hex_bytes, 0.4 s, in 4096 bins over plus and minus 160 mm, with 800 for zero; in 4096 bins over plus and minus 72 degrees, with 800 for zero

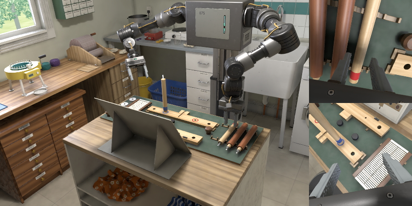R -136 623 1550, 22 74 -63, -94 0 -33, 80. L 311 750 1194, -1 100 0, -81 0 58, 36. Base. Camera 826, -4 46 89, 100 8 0

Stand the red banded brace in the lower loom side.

80080080080080080045D8A27FF9D88117F67FEACF800800800
